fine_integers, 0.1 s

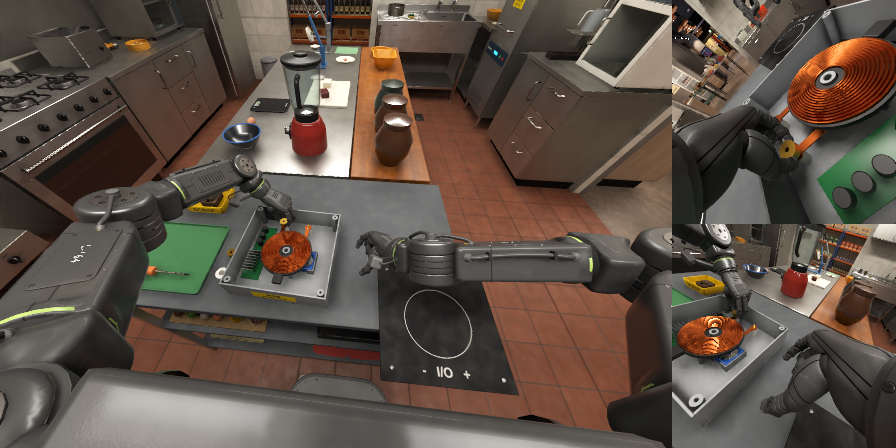R 403 -25 153, -6 43 -90, 99 16 1, 40, tips 12 3 105, 13 75 105, 5 36 62, -8 34 56, -17 33 50. L 569 222 60, 0 0 -100, 12 99 0, 16, tips 13 -25 104, 21 -55 106, 5 -53 105, -9 -36 47, -18 -35 43. Base. Head 6 52. Camera 130 7 623, 62 6 -78, 10 -99 0
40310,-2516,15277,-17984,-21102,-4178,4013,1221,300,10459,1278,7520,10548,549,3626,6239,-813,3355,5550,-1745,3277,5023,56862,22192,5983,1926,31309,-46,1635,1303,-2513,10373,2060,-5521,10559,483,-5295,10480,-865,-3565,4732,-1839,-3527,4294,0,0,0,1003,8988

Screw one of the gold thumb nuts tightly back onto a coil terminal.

40292,-2483,15290,-17985,-21108,-4170,3985,1243,364,10417,1282,7538,10547,551,3632,6187,-849,3360,5527,-1723,3279,5034,56834,22302,6005,2515,31358,-3,225,1303,-2918,10272,2011,-5226,10460,483,-5049,10381,-896,-3505,4707,-1788,-3482,4287,0,-8,-5,1000,8989
